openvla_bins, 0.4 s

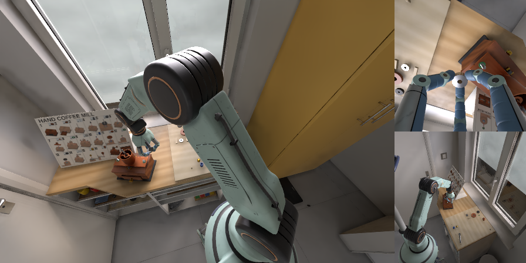R -245 95 676, 2 65 76, -99 13 -9, 21, tips 0 -19 146, 16 9 146, -16 9 146. Base. Camera 733, 0 -65 -76

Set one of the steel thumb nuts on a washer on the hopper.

103 148 108 128 112 111 11 128 128 128 127 129 128 128 128 127 128 128 128
